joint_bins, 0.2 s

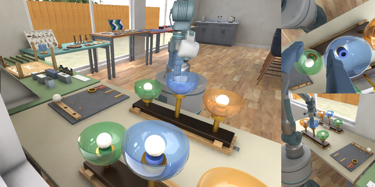R joints -48 -5 131 1 52 65, 257 253 239, 2 3 -100, 31 95 4, 68. Torso joints 119. Base. Camera 737 805 484, -43 -79 -44, -88 47 1

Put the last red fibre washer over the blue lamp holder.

129 122 119 128 143 127 193 128 128 128 128
